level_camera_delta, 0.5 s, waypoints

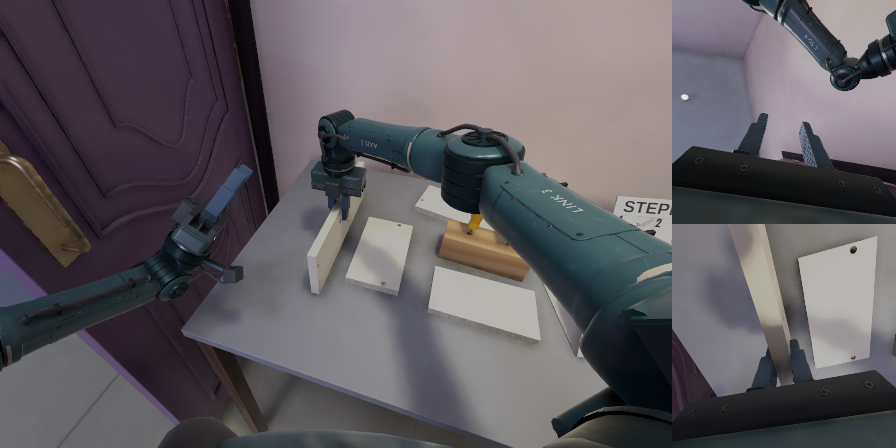R 8 475 565, 2 100 -1, 95 -2 -32, 18. L -145 265 403, 63 -67 39, -11 42 90, 45. Base. Head -22 42. Camera 580, 0 67 74, 100 0 0

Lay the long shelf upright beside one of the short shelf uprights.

R501515499500500500482 L500500499500500500500 B500500500
